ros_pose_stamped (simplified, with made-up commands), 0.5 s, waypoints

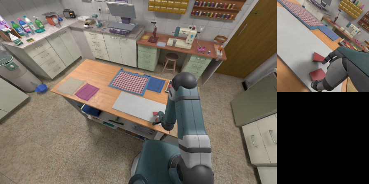R 399 144 41, 1 15 -99, 99 15 3, 39, tips 15 10 124, 15 85 126, 6 43 74. Base. Head 19 53. Camera 10 198 914, 57 20 -80, 33 -94 0
pose: {position: {x: 0.3987, y: 0.1439, z: 0.0413}, orientation: {x: -0.648, y: -0.757, z: -0.060, w: 0.047}}
gripper: {position: 0.0393}
thumb: {thumb_x: 0.0154, thumb_y: 0.0097, thumb_z: 0.1240}
index: {index_x: 0.0154, index_y: 0.0847, index_z: 0.1257}
middle: {middle_x: 0.0063, middle_y: 0.0434, middle_z: 0.0742}
base: {forward: 0.0000, left: 0.0000, turn_left: 0.000}
head: {pan: 0.337, tilt: 0.926}

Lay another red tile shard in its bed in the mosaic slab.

pose: {position: {x: 0.3954, y: 0.1417, z: 0.0387}, orientation: {x: -0.779, y: -0.543, z: -0.264, w: 0.172}}
gripper: {position: 0.0396}
thumb: {thumb_x: 0.0154, thumb_y: 0.0094, thumb_z: 0.1240}
index: {index_x: 0.0154, index_y: 0.0849, index_z: 0.1257}
middle: {middle_x: 0.0064, middle_y: 0.0435, middle_z: 0.0734}
base: {forward: -0.0001, left: 0.0000, turn_left: 0.000}
